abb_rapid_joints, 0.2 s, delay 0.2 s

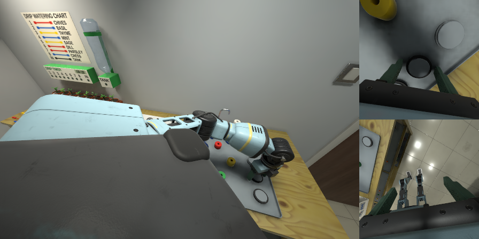R joints 106 39 -56 131 -71 115 -85, 325 -168 348, 0 0 -100, 0 -100 0, 110. L joints 86 24 -81 67 -110 80 -59, 575 179 22, 0 0 -100, 98 -20 0, 74. Torso joints 459. Base. Head 66 39. Camera 116 78 606, 32 71 -63, 91 -41 0
T_ROB_R: MoveAbsJ [106.1,39.2,-56.1,130.6,-70.9,115.4,-85.1], vmax, fine, tool0;
T_ROB_R: g_MoveTo 110.0;
T_ROB_L: MoveAbsJ [85.9,24.3,-81.4,67.0,-109.7,80.3,-58.7], vmax, fine, tool0;
T_ROB_L: g_MoveTo 73.5;
Set_torso [459.1];
Set_base [0.0,0.0,0.0];
Set_head [66.0,39.3];

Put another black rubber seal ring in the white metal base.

T_ROB_L: g_MoveTo 55.5;
